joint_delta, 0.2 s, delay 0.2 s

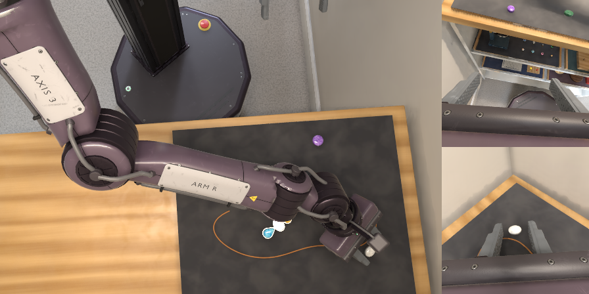R joints 43 16 -64 60 -4 -36 -119, 710 -55 57, 76 12 -64, 16 -99 0, 39. L joints -64 8 11 141 -38 -29 -169, 258 151 108, 55 -40 -73, -53 -85 7, 110. Torso joints 829. Base. Camera 433 -218 840, -9 10 -99, 67 74 2

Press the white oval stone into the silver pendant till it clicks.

R510475492457514513497500 L500501501500499501501500 B500500500
